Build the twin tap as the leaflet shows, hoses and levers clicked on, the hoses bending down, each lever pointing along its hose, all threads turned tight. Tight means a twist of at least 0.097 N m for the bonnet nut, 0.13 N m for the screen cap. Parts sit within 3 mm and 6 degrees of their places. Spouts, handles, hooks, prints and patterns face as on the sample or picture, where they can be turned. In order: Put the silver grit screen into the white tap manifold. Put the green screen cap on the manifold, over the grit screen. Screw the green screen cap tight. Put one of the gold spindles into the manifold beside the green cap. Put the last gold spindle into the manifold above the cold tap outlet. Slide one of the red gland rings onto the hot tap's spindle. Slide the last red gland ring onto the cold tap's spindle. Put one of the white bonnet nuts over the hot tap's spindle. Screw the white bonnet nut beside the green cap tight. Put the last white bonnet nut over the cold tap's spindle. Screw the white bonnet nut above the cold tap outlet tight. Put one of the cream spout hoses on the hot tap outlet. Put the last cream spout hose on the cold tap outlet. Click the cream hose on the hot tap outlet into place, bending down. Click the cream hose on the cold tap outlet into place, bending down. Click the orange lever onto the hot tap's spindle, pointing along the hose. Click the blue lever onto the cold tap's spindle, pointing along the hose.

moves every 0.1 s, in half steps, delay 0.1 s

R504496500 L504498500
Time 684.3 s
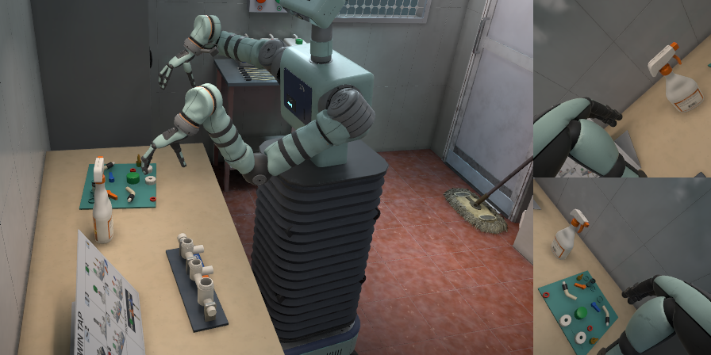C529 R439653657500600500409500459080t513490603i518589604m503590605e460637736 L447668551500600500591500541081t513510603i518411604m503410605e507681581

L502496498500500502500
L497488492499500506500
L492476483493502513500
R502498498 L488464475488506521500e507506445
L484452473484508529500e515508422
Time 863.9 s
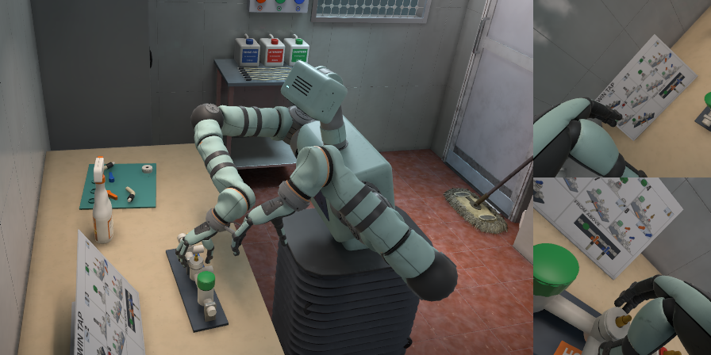C529 R471718519500600500401500483046t510510604i521568605m505568606e470651591 L509658462501600500596499529081t513510603i518411604m503410605e589652442

hold
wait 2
R502492502
R502484504
R502468504
R501452506
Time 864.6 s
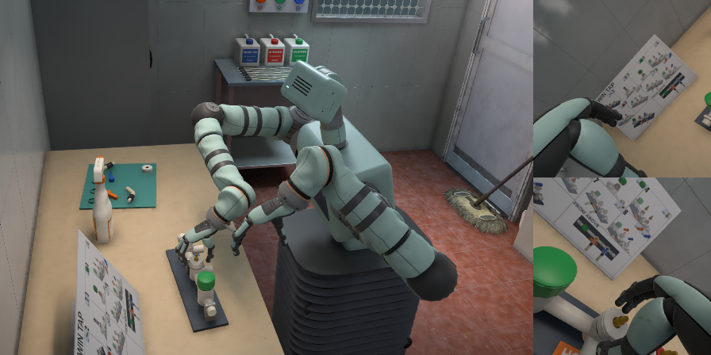C529 R471716519500600500401500483046t512509604i520568605m505569606e470650591 L509658462501600500596499529081t513510603i518411604m503410605e589652442

R495444516
R489448533500498500500i500501500
R477460558500494500500
R469474579500492500500m500501499
R464488591500490500500
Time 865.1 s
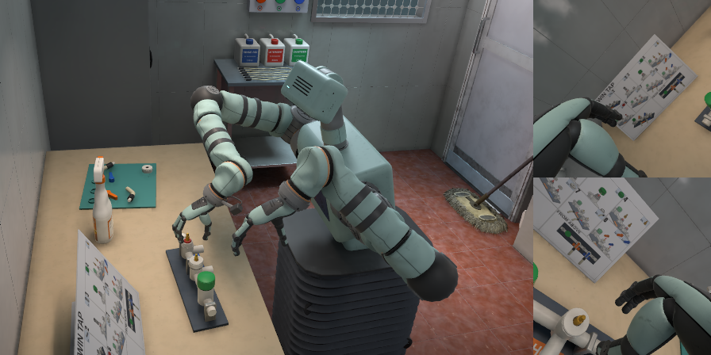C529 R467704529500600499402500480047t512509604i520569605m505569606e468642600 L509658462501600501596499529081t513510603i518411604m503410605e589652442

R460496600500490500500t501499500i500501500m500501500
R460498602502490500500e482526618
R459496604502490500500m500501500e494524621
R459498604502490500500e506522622
R460498602500492500500
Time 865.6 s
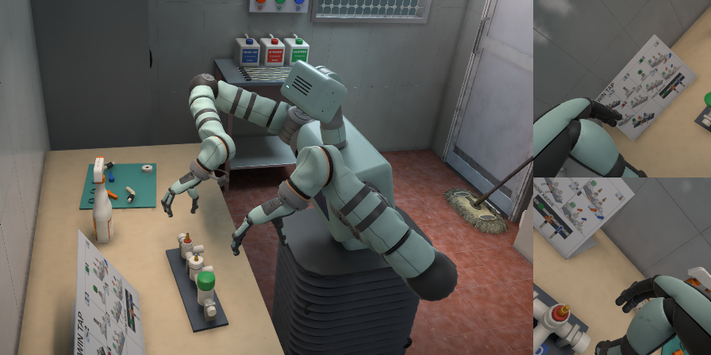C529 R456703556500600499404500471048t513509604i520570605m505570605e463645632 L509658462501600501596499529081t513510603i518411604m503410605e589652442

R460498602500492500500
R460500602502490500500
R460504602502490500500
R458506602500490500500
R458506602500490500500
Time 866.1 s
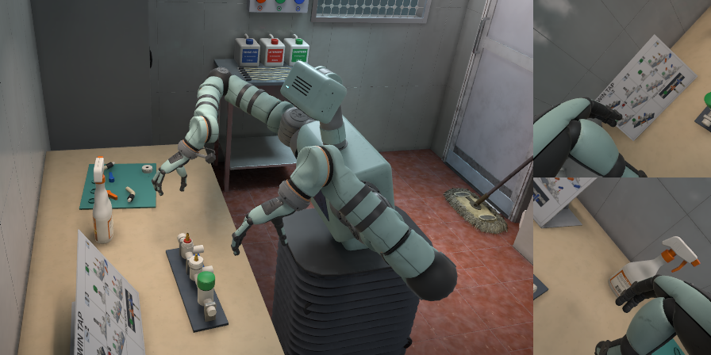C529 R444704584500600499408500462049t513509604i520570605m505570605e473650664 L509658462501600500596499529081t513510603i518411604m503410605e589653442

R460508602502490500500
R460508600502490500500
R460508600500490500500
R460508602500490500500
R460508602502490500500
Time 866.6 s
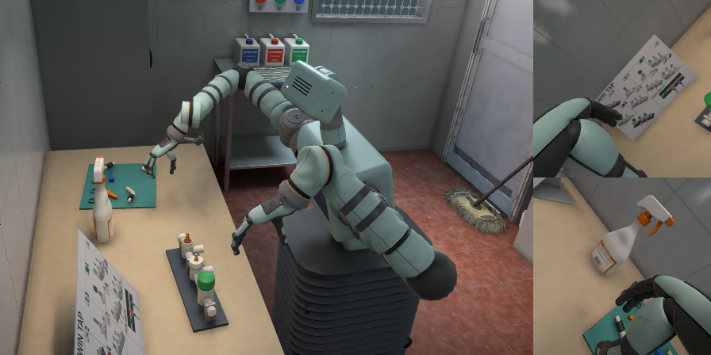C529 R433707611501600499412500453049t513509604i520570605m505570605e490651684 L509658462501600500596499529081t513510603i518411604m503410605e589653442

R460508600502490502500
R460508600500490502500
R460508600500488500500
R460508600502488500500
R460510600502490502500
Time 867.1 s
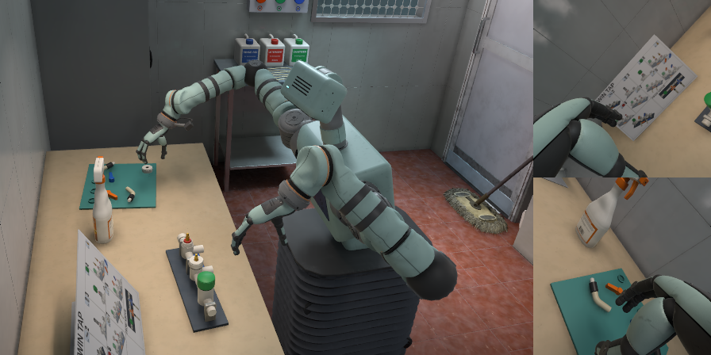C529 R421710639501600499417500445049t513509604i520570605m505570605e500650690 L509658462501600500596499529081t513510603i518411604m503410605e589653442

R462512596502490502500
R467516583502490502500
R475524564
R485532541500496500500e481512492
R494532523
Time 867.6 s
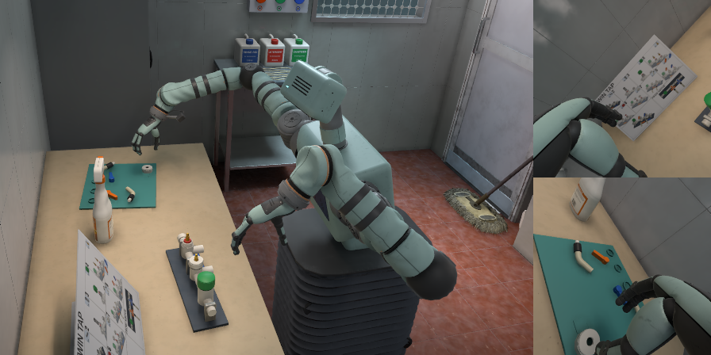C529 R412716661501600499421500439049t513509604i520570605m505570605e498653690 L509658462501600500596499529081t513510603i518411604m503410605e589653442

R499524508
R502518502
hold
hold
hold
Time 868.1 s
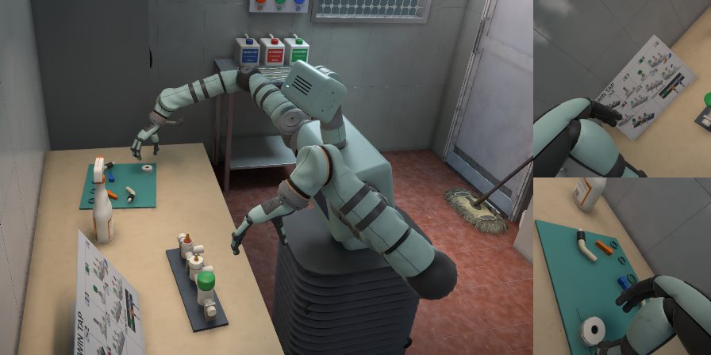C529 R411722663501600499422500438049t513509604i520570605m505570605e496655689 L509658462501600500596499529081t513510603i518411604m503410605e589652442

hold
hold
R502498496
hold
R502496498
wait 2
R502504500500498502500
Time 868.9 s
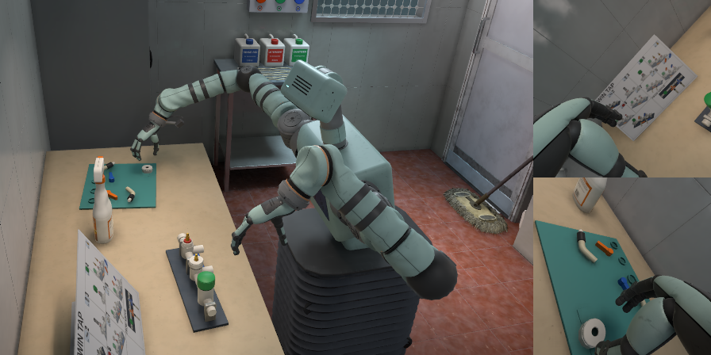C529 R411722663501600500422500438049t513509604i520570605m505570605e496655689 L509658462501600500596499529081t513510603i518411604m503410605e589652442

R502514500
R502526502
R500536500502500500500
R502542500
R502538500
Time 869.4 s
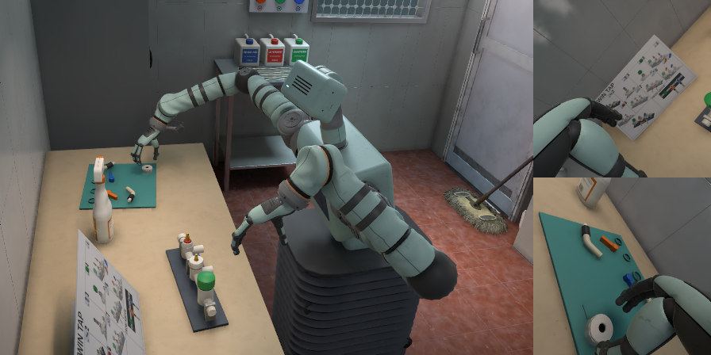C529 R411728663500600500422500437049t513509604i520570605m505570605e495657689 L509658462501600500596499529081t513510603i518411604m503410605e589652442

R502526500
R502514500
R502504500
hold
hold
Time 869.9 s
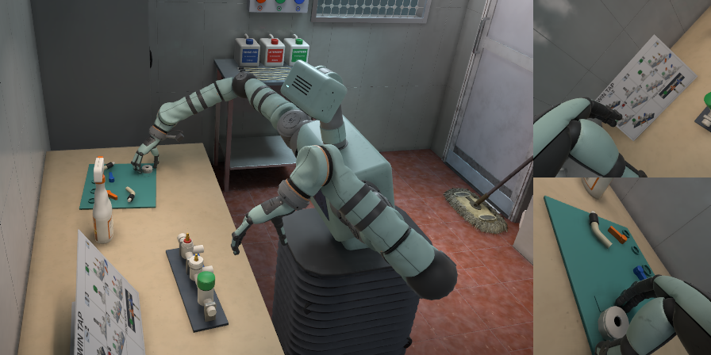C529 R411735663500600500422500437049t513509604i520570605m505570605e493660688 L509658462501600500596499529081t513510603i518411604m503410605e589652442

Rt500506500i500495500m500495500
hold
Ri500495500m500495500
Rt500504500i500495500m500495500
Rt500504500i500495500m500495500
Ri500495500m500495500
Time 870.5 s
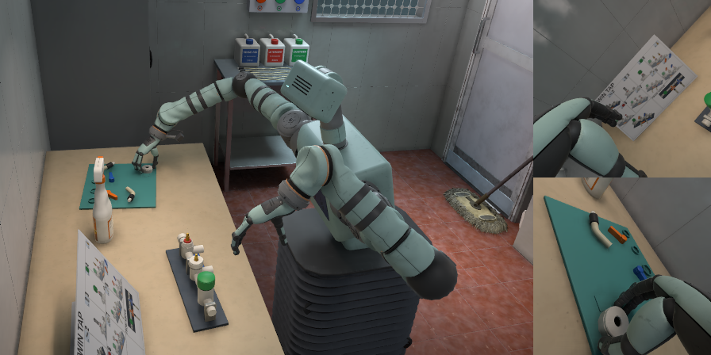C529 R411735663500600501422500437037t513515604i520564605m505564605e493660688 L509658462501600500596499529081t513510603i518411604m503410605e589652442

Rt500503500i500495500m500495500
Rt500499500i499500500m500495500
Rt500506499i499497499m500498499
Rt501514497i499494498m500496498
Rt501521495i499491498m500493497
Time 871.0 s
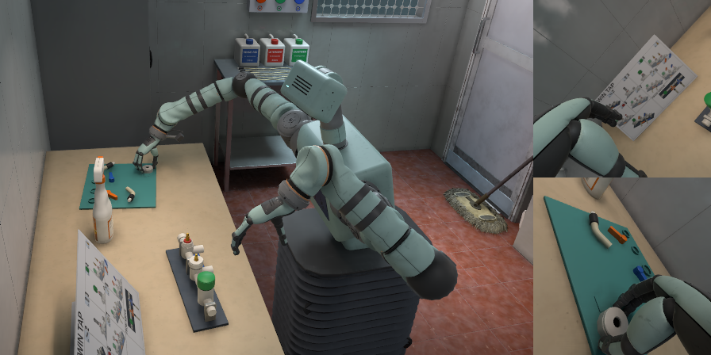C529 R411735663500600501422500437032t513515604i520560605m505559605e493660688 L509658462501600500596499529081t513510603i518411604m503410605e589652442

Rt501519496i499491498
Rt501519496i499490498m499492498
hold
hold
hold
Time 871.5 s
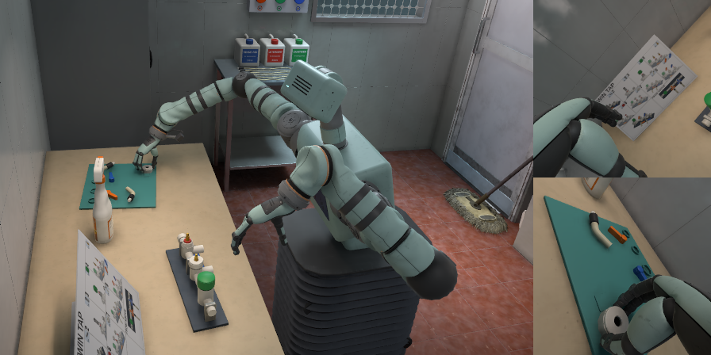C529 R411735663500600501422500437029t513518604i520560605m505560605e493660688 L509658462501600500596499529081t513510603i518411604m503410605e589652442

R502490500
R502482500
R502466500
R502450500500498500500
R505438492500496500500
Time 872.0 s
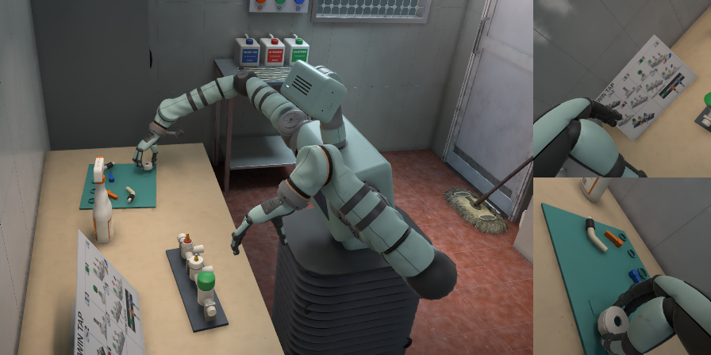C529 R411730663500600500422500437029t512518604i520560605m505560605e494658688 L509658462501600500596499529081t513510603i518411604m503410605e589652442

R510432479500492500500
R519438462500484500500
R525448446500476500500
R530456431498470500500
R535466419498464500500
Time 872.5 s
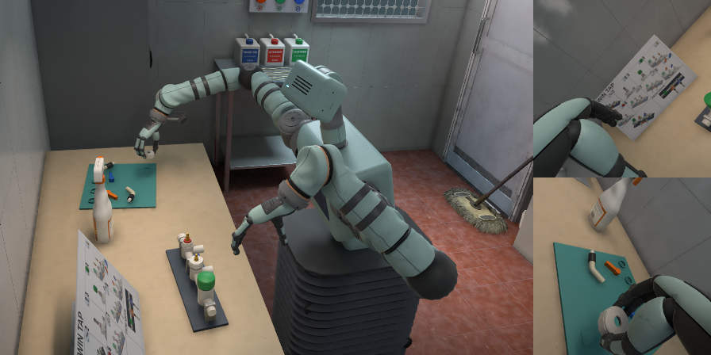C529 R415715653499600501432500426029t512518604i520560605m505560605e497653690 L509658462501600500596499529081t513510603i518411604m503410605e589652442

R537468415500462500500
R537468415500464498500e483494487
R537470415498464498500
R537470415498462500500
R539472414500462500500
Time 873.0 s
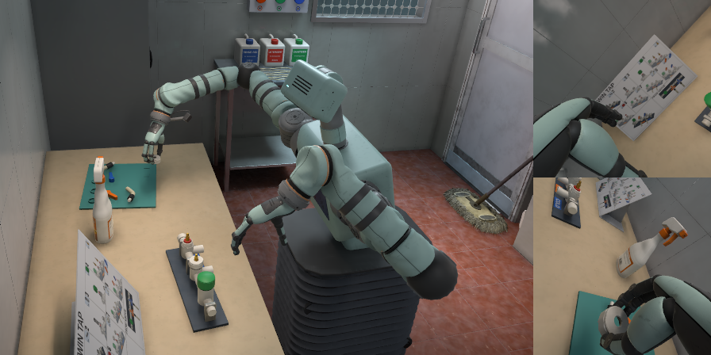C529 R425707629499600500462500408029t512518604i520560605m505560605e495651688 L509658462501600500596499529081t513510603i518411604m503410605e589652442

R537474417500464500500
R537478417498464498500
R537484417498464498500
R537490417498464500500e456504460
R537494415500462500500
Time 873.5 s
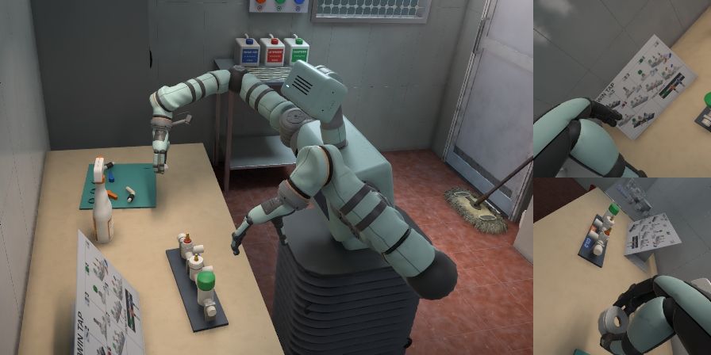C529 R435702606500600500496500400029t512518604i520560605m505560605e486653681 L509658462501600500596499529081t513510603i518411604m503410605e589652442

R537496417500462500500
R537498417498464500500
R537498417498464500500
R537498417500464500500e454508436
R537496417500464500500e456506427
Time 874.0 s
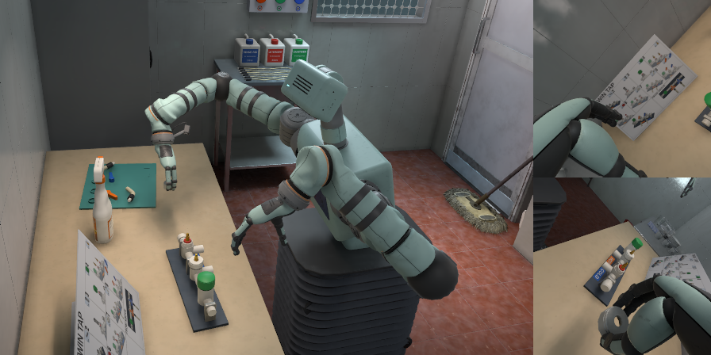C529 R445702582499600500532500405029t512518604i520560605m505560605e474655668 L509658462501600500596499529081t513510603i518411604m503410605e589652442

R539496416498464500500e460508425
R537496417498464500500
R537498419500464500500
R537496419500464500500
R537498419498464500500
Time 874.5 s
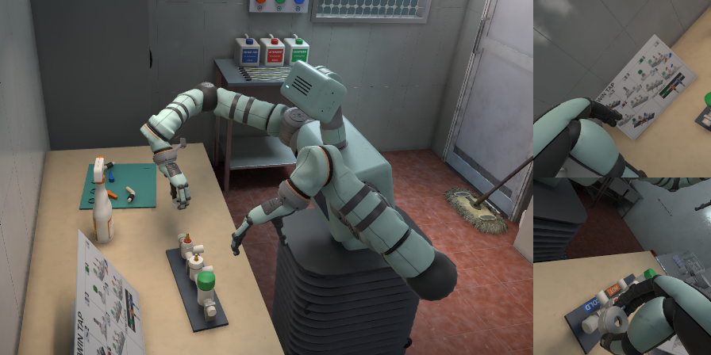C529 R455702559500600500562501422029t512518604i520560605m505560605e463657646 L509658462501600500596499529081t513510603i518411604m503410605e589653442

R534504427498468500500
R529510439498474500500
R521516458498480500500
R514520475498488500500e499512462
R507518489500494500500
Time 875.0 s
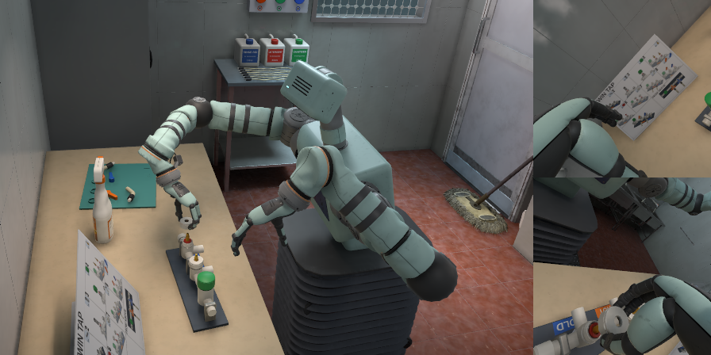C529 R462705542500600500580500440029t512518604i520560605m505560605e460661625 L509658462501600500596499529081t513510603i518411604m503410605e589652442

R504514500
hold
hold
hold
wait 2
R501498506
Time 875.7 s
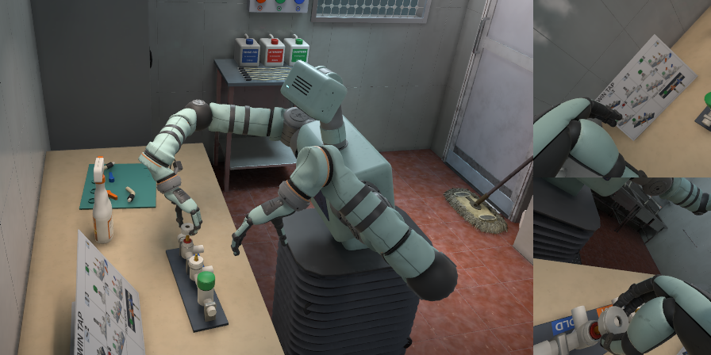C529 R463708541500600500581500442029t512518604i520560605m505560605e460662622 L509658462501600500596499529081t513510603i518411604m503410605e589652442

hold
hold
hold
R502498502
R502502500500502502500
R502504500
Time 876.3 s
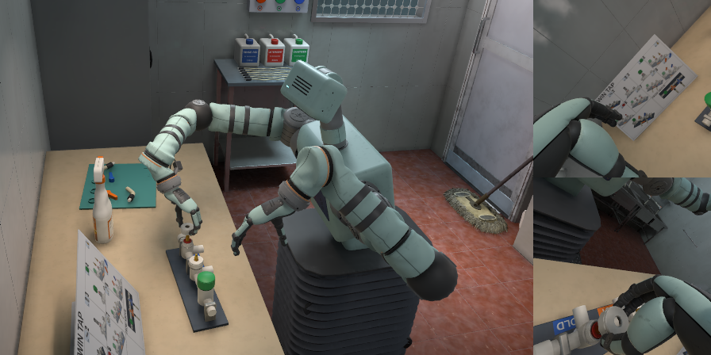C529 R463708541500600500581500442029t512518604i520560605m505560605e460663623 L509658462501600500596499529081t513510603i518411604m503410605e589652442

R502506502
R502508504
R502508504
R500508502
R500508502
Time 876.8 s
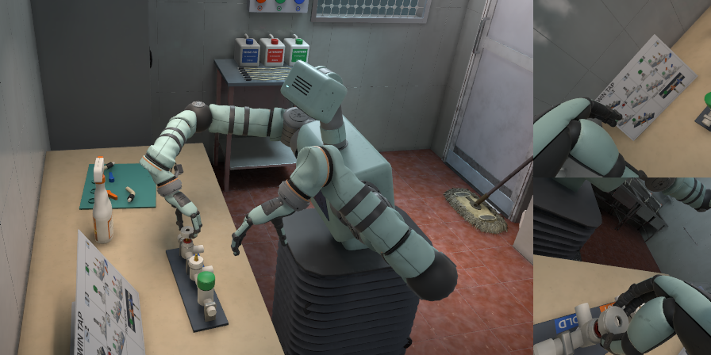C529 R463711541499600500581501441029t512518604i520560605m505560605e460664623 L509658462501600500596499529081t513510603i518411604m503410605e589652442

R502508502
R502506502
R502506504
R502508504
R502508502
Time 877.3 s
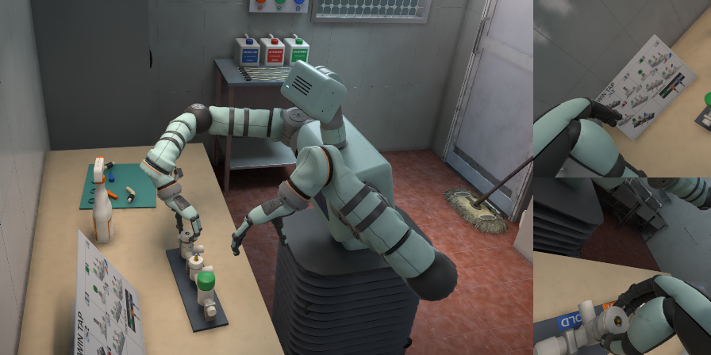C529 R463714541499600500581501441029t512518604i520560605m505560605e460666623 L509658462501600500596499529081t513510603i518411604m503410605e589652442

R502508502
R502506502
R502506502
hold
R500500504
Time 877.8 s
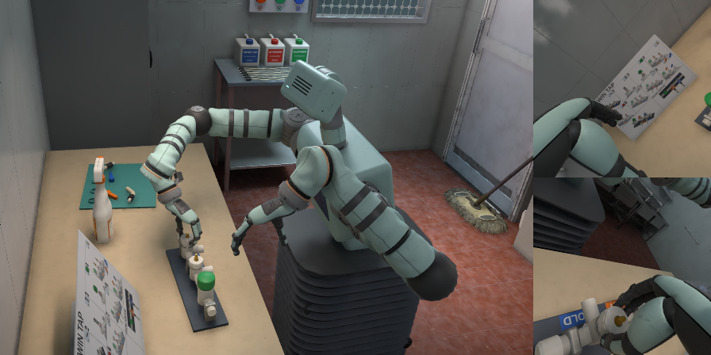C529 R463716541499600500581501441029t512518604i520560605m505560605e460667623 L509658462501600500596499529081t513510603i518411604m503410605e589652442

Ri498489498m501491497
hold
hold
R500496502500522500500
R500496504500546500500t502516496i499490498
R500498504500568500500e502474546
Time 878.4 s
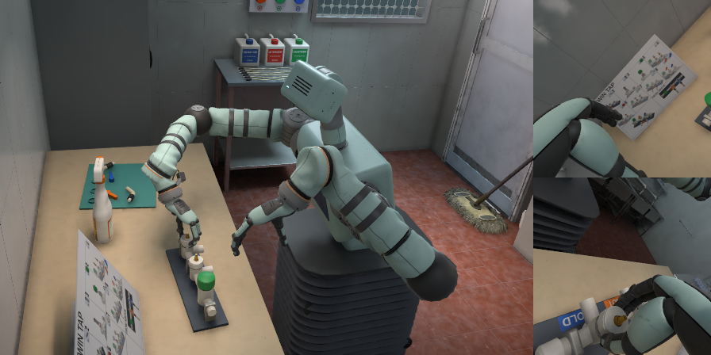C529 R463717541499600500573501432029t513518604i520560606m506560605e460667624 L509658462501600500596499529081t513510603i518411604m503410605e589652442

R500498504500586500500m499492497
R500498504498592500500
R500498504498594500500
R502498504500592500500t501515496
R502498504500590500500
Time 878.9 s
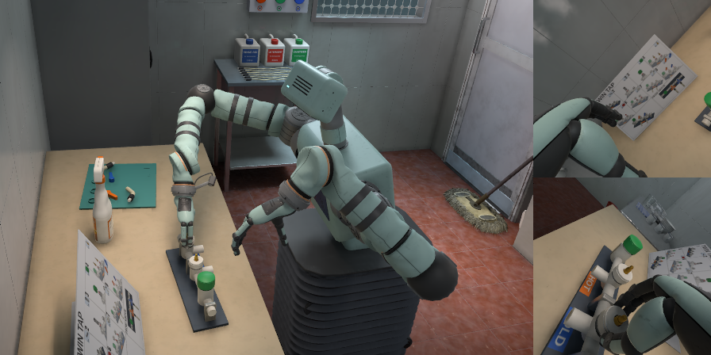C529 R463717541500600501501501400029t513518604i520561606m505560605e461654634 L509658462501600500596499529081t513510603i518411604m503410605e589652442

R502498504500590500500
R502496504500592500500
R502496502498594502500
R502496502500594502500
R502496502500594502500
